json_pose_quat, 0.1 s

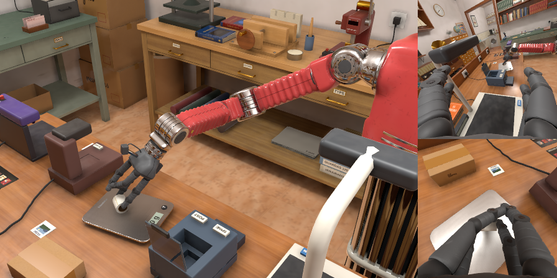R 570 -642 78, 63 -31 -71, -43 -90 0, 0, tips 18 25 138, 18 33 156, -18 24 158, -18 -25 158. L 418 66 395, 40 -91 -12, -88 -35 -31, 126, tips 18 74 147, 18 -74 147, -18 -74 147, -18 74 147. Camera 1110 111 835, -66 -52 -54, -62 78 -1
{"right": {"position": [0.570, -0.642, 0.078], "rotation": [0.086, 0.902, -0.205, 0.371], "gripper": 0.000, "thumb": [0.018, 0.025, 0.138], "index": [0.018, 0.033, 0.156], "middle": [-0.018, 0.024, 0.158], "ring": [-0.018, -0.025, 0.158]}, "left": {"position": [0.418, 0.066, 0.395], "rotation": [0.268, 0.555, -0.502, 0.607], "gripper": 0.126, "thumb": [0.018, 0.074, 0.147], "index": [0.018, -0.074, 0.147], "middle": [-0.018, -0.074, 0.147], "ring": [-0.018, 0.074, 0.147]}}

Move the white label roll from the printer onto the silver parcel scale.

{"right": {"position": [0.569, -0.641, 0.074], "thumb": [0.018, 0.032, 0.132], "index": [0.018, 0.022, 0.155], "middle": [-0.018, -0.030, 0.137], "ring": [-0.018, 0.027, 0.139]}}
